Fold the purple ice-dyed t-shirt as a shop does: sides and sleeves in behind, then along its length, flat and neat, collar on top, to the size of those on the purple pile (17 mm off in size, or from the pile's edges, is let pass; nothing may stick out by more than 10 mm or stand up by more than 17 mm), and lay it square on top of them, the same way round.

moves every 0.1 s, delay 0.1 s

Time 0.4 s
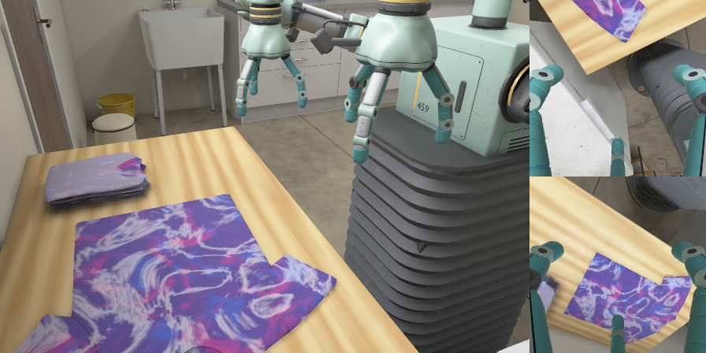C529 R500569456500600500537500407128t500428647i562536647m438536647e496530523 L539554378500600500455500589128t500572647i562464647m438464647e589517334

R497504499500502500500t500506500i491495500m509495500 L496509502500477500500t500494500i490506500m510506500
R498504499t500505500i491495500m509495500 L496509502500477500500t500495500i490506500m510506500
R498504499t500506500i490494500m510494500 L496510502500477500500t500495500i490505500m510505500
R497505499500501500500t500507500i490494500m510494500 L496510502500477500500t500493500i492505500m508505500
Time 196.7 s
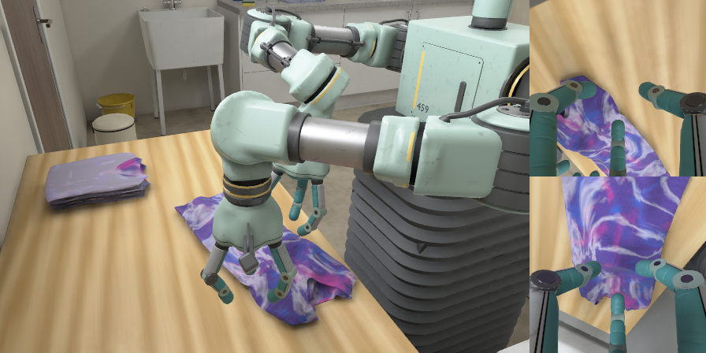C529 R510604402484598487597518518046t500470647i527516647m473515647e500540476 L494604362500600500416500446055t500536646i531482647m469482646e563544342

R494480534508511489500 L501480507
R495482530507510490500 L501482506
R495485526506508491500 L501484505
R496489520505506494500 L502488504
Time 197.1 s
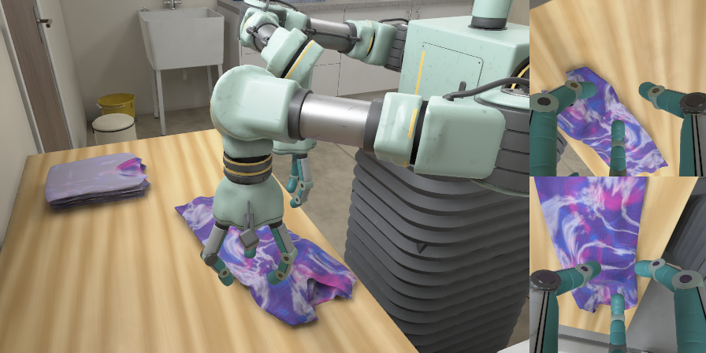C529 R508597413496600497600504506045t500470647i526515647m473515647e498536484 L495598363500600500416500446055t500536646i531482647m469482646e563540343

R499494512503503496500
R500497505
hold
hold
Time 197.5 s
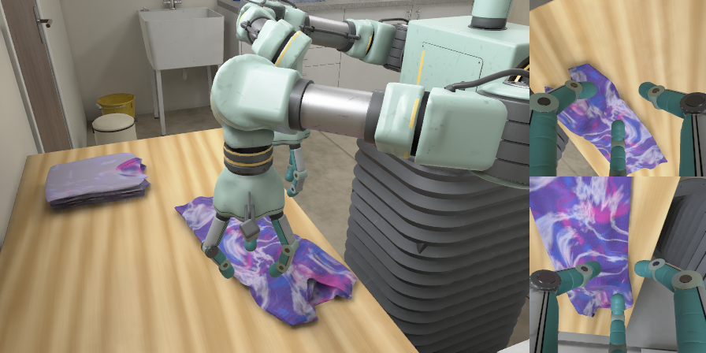C529 R507595417501600500600499503045t500470647i526515647m473515647e498534487 L495596364500600500416500446055t500536646i531482647m469482646e563539344

hold
R503501503500505501500t500497500i502501500m498501500 L494500515500499500500t500498499i497502499m503501499
R505503504500510501500 L488503529500498500500t500491498i488507497m512506497
R506508505500514501500 L482508540500497500500t500497499i496502499m504502499
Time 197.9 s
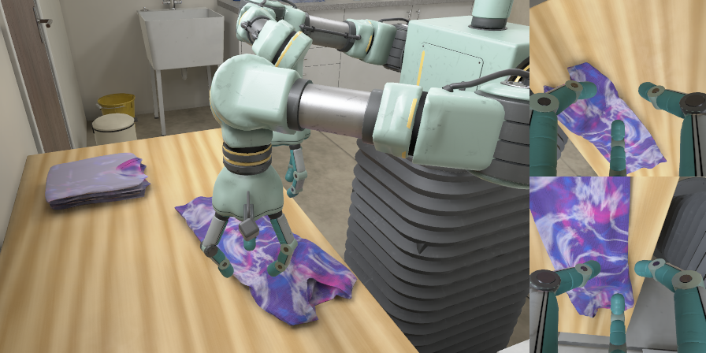C529 R508596417501600501600499500047t500468647i527516647m473516647e498534487 L494596366500600500416500446053t500535646i530483646m470483646e562539344

R505513505500515500500 L482512540t500490498i488507496m512507496
R505518505500514500500 L483516538500497500500t500503502i504497502m495498502
R505521504500513500500 L484519536i505497502m495497502
R505523504500512501500 L486522534500497500500t500506502
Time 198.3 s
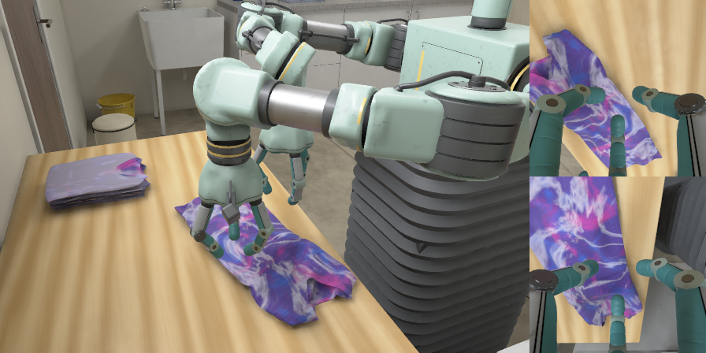C529 R509601419500600501598500482050t500467647i528516647m472516647e497538487 L487601380500600500418500443039t500529646i523486645m477487645e554541352

R505524504500511501500 L487524531500498501500
R505524503500510501500 L489524527500498501500
R504523503500509500500 L490522524500498501500
R504520502500507500500 L492519520
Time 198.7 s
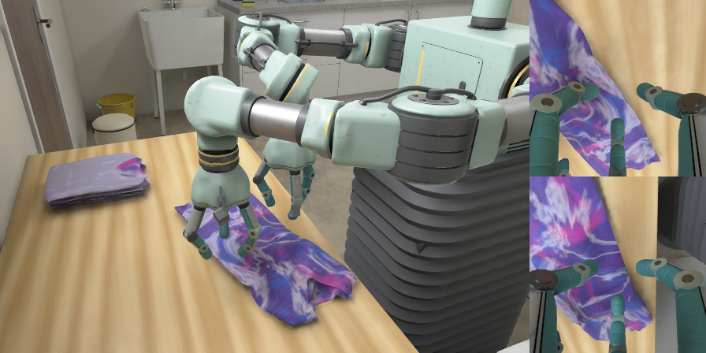C529 R511610420500600501595501469050t500467647i528516647m472516647e496544488 L482610390500600500419500441050t500533647i528483647m472484646e547547360

R503517502499506500500 L494516516500499500500
R503512502499504500500 L496512511500499500500
R502508502500503500500 L498507507
L500503504
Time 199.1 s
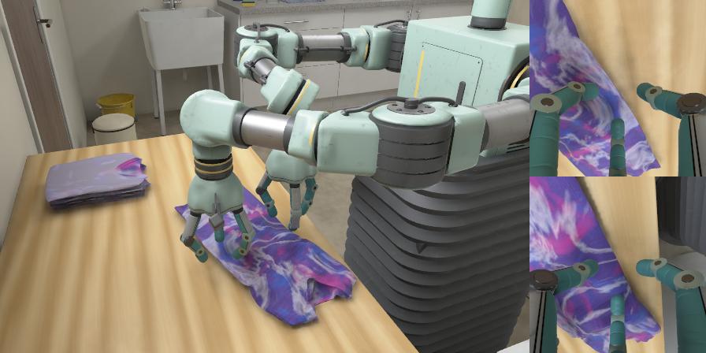C529 R511616420500600500593500463050t500467647i528516647m472516647e495550488 L480616395500600500420500439050t500533647i528483647m472484646e544552365

hold
R501499500
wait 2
L501499501
hold
R501499500
hold
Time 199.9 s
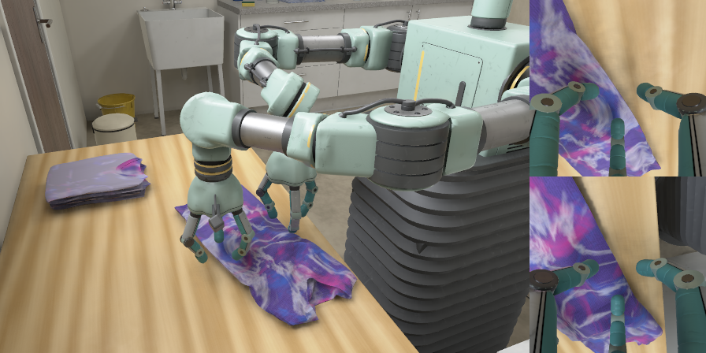C529 R511617420500600501592500462050t500467647i528516647m472516647e495550488 L479617396500600500421500439050t500533647i528483647m472484646e543552366

hold
R502504500499500500500 L501503500
R502508499 L502508499
R502511500 L502511499
R501510500 L501510500
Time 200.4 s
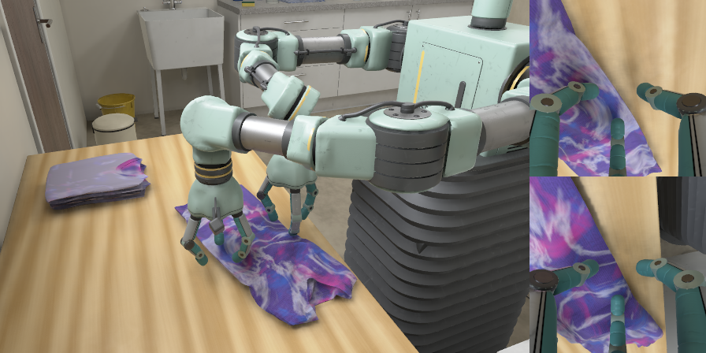C529 R512619420500600500592500462050t500467647i528516647m472516647e495552488 L479618396500600500421500439050t500533647i528483647m472484646e543553366

R501508500 L501508500
R501506500 L501506501
hold
hold
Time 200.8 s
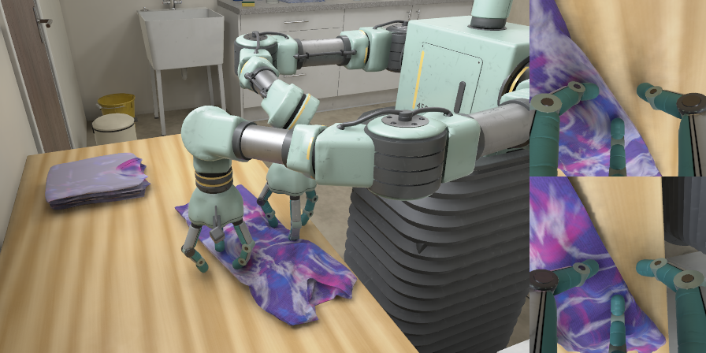C529 R512622420500600500592500462050t500467647i528516647m472516647e495554487 L479622396500600500421500439050t500533647i528483647m472484646e543556366

R501499501
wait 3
Rm499500500
R501500501 L502500500
R501501501 L502502500
Rm499501500 L501503500
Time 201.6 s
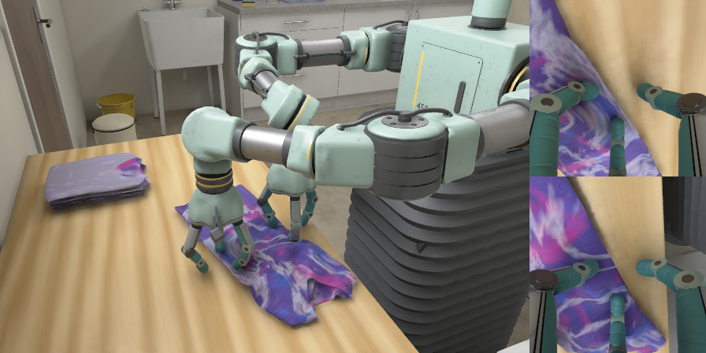C529 R512622420500600500592500462050t500467647i528516647m471516646e495554488 L479622396500600500421500439050t500533647i528483647m472484646e543556366

L501503501
R501500500 L501502501
R501501500 L501502501
hold
R501501501m500500501
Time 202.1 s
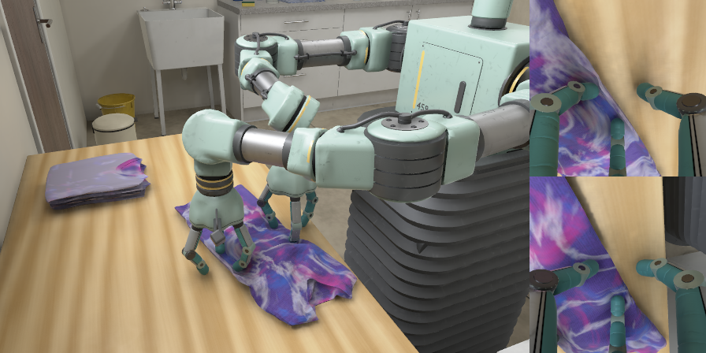C529 R512622420500600500592500462050t500467647i528516647m471517646e495555487 L479623396500600500421500439050t500533647i529484647m472484646e543557366

R501501501 Lm499500501
hold
Lm498500501
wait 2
Rt500505500i495497500m504498500 Lt500494500i496502500m504503500
R500502500 L502502501
R499501500t500505500m504497500 Lt500494500i496502500
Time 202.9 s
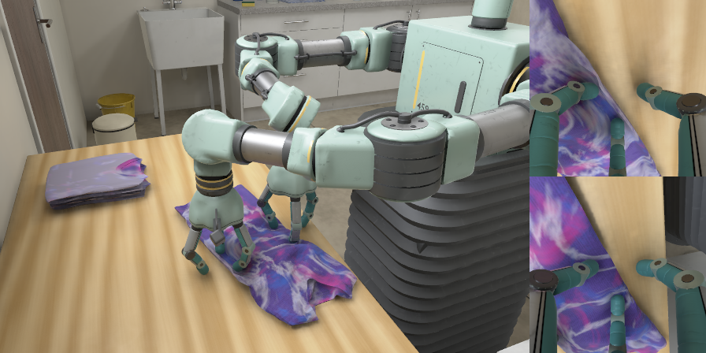C529 R512622420500600499592500462049t500467647i528516647m472516647e495555488 L479623396500600500421500439049t500532647i529484647m473484646e543557366

Rt500505500i495497500m504497500 L503502501t500494500i496502500m504502500
R499501500t500505500i495497500m504497500 Lt500494499i496502500m504502500
Rt500505500i495497500m504498500 L503501501t500494499i496502500
R500502499t500505500i495497500m504498500 Lt500495500i496502501m504502501
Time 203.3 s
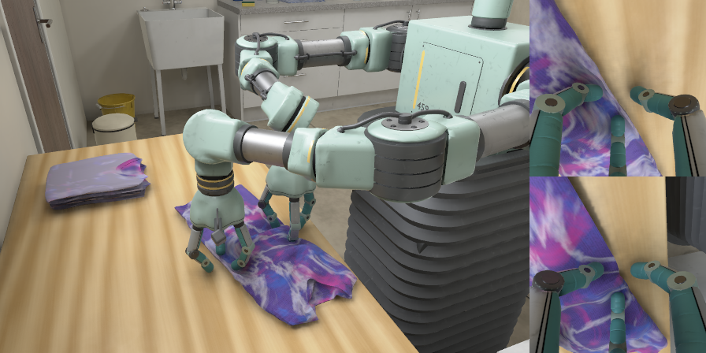C529 R511622419500600499592500462036t500474647i521512647m477514646e495555487 L480623396500600500421500439036t500524647i524486646m477487646e543557366

R500502499t500505500i495497500m504498500 L503501501t500496500i496502500
R499501500t500505500i495497500m503497500 Lt500496500i496502500m504502500
R499501500t500505500i495497499m503497500 L503502501t500495500i495502500m505502500
Rt500505500i495497499m503497500 Li496502500m505502500
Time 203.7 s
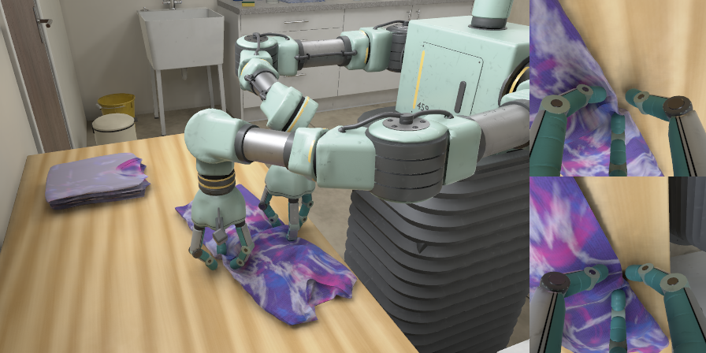C529 R511623419500600500592500462025t500479646i516509647m481512646e495555487 L480623396500600500421500439027t500518646i521489646m480489647e543557365

R500502499t500505500i495497500m503497500 L503501501t500496500i496502500m504502500
R500502499t500505500m503497500 Lt500495500i496502500m504502500
Rt500505500i496498500m503498500 L503501502i496502500m504502500
R499501500t500505500i495497500m503498500 Lt500496500i496502500m504502500
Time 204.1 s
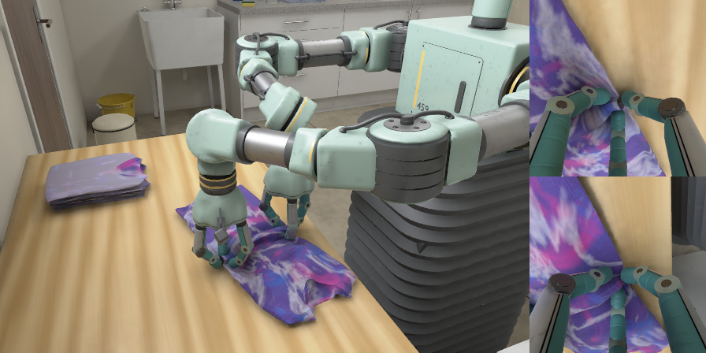C529 R510623419500600500592500462015t500485646i511506647m484510646e495555487 L481623396500600500421500439016t500513646i516491646m485492646e544557365

Rt500505500m503497500 L502502502t500495500i496502500m504502500
Rt500505500i495497499m504497500 L502502501i496502500m504502500
R500502500t500505500i494496499 Lt500495500i496502500m504502500
Rt500500499i493496499m504497500 Lt500495500i495502500m504502500
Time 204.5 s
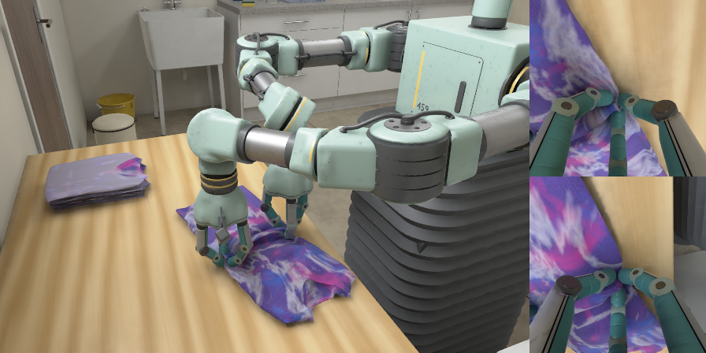C529 R510622419500600500592500462009t500489647i508505648m486509647e495555487 L481623397500600500421500439008t500508647i513493647m488494646e544557365

R501502500i495497499m505496500 Lt500494500i495502500m505502500
R501502500i498498498m503497500 L501502500t500497499i497501499m502501499
R500501500t500511496i487492492m510493494 Lt500488494i487507493m513507493
Rt500519491i478487483m520488486 Lt500480488i477513485m523513485
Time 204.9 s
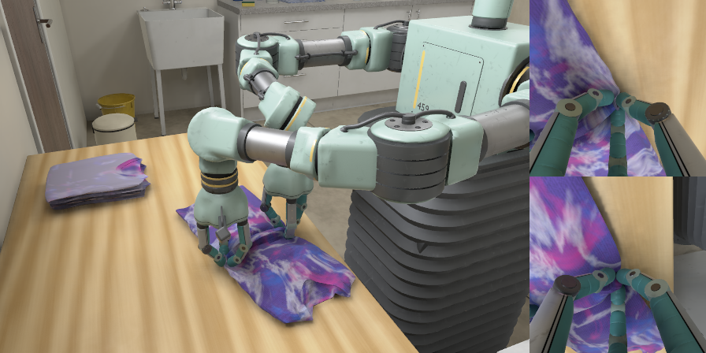C529 R510622418500600500592500462007t500488647i506503649m487508648e495555487 L481623397500600500421500439006t500506649i512493648m489494648e544556365

R500502501t500525486i471483475m526485479 Lt500476484i471517478m529517478
Rt500523486m525485481 L502501501t500476484
Li472517479
Ri472482476
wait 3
R501497501 L502497500
R501493501500501500500 L501493500500501500500
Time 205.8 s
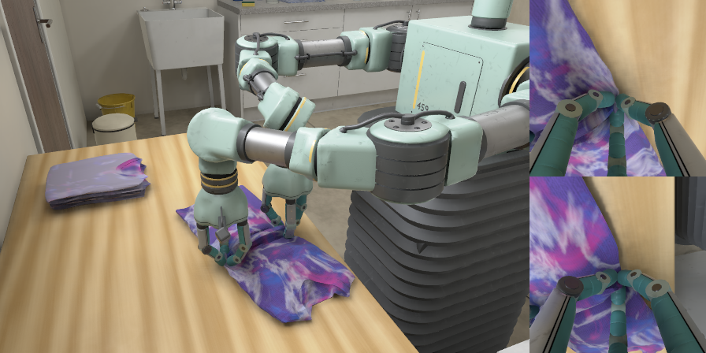C529 R510622418500600500592500462003t500491646i505504648m489507646e495555487 L481623397500600500421500439003t500505647i510493647m491493647e544556365

R501489501 L501488500
R502486501 L501485500
R502483501 L501483500
R502482501 L501482500
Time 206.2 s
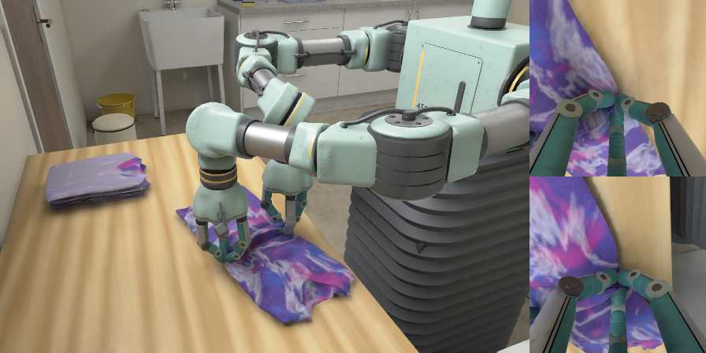C529 R510620418500600500592500461003t500491646i505504648m489507646e495553487 L481620397500600500420500440003t500505647i510493647m491493647e544554365

R502480501 L500480500
R502479502 L500479500
R501478501 L501478500
R501478501 L501477501
